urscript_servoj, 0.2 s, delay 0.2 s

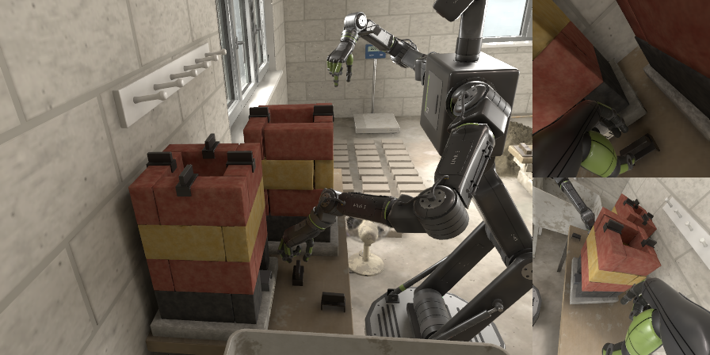R joints 85 83 -51 117 116 -84 -14, 355 -300 462, 0 0 -100, 58 81 0, 44, tips 15 6 125, 15 87 125, 6 44 74, -10 40 66, -21 39 59. L joints 42 55 -70 100 28 -52 60, 499 272 80, 0 0 -100, -100 -1 0, 31, tips 15 -24 125, 23 -69 125, 7 -70 125, -10 -41 66, -21 -39 59. Torso joints 462. Base. Camera 414 1215 813, 15 -88 -44, -99 -13 -7
servoj([1.4782, 1.4495, -0.8904, 2.0392, 2.0241, -1.4716, -0.2525]) # right
rq_move(138) # right
set_thumb([0.015, 0.006, 0.125]) # right
set_index([0.015, 0.087, 0.125]) # right
set_middle([0.006, 0.044, 0.074]) # right
set_ring([-0.010, 0.040, 0.066]) # right
set_little([-0.021, 0.039, 0.059]) # right
servoj([0.7415, 0.9614, -1.2155, 1.7473, 0.4842, -0.9060, 1.0453]) # left
rq_move(174) # left
set_thumb([0.015, -0.024, 0.125]) # left
set_index([0.023, -0.069, 0.125]) # left
set_middle([0.007, -0.070, 0.125]) # left
set_ring([-0.010, -0.041, 0.066]) # left
set_little([-0.021, -0.039, 0.059]) # left
set_torso([0.462])
set_base([0.000, 0.000, 0.0000])

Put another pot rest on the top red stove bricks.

servoj([1.4795, 1.4487, -0.8896, 2.0384, 2.0245, -1.4734, -0.2516]) # right
rq_move(137) # right
set_middle([0.006, 0.044, 0.075]) # right
set_ring([-0.010, 0.040, 0.065]) # right
servoj([0.7079, 0.9173, -1.2504, 1.6631, 0.4121, -0.8470, 1.1016]) # left
rq_move(173) # left
set_thumb([0.015, -0.023, 0.124]) # left
set_middle([0.006, -0.070, 0.126]) # left
set_ring([-0.010, -0.040, 0.066]) # left
set_base([0.000, 0.000, -0.0001])
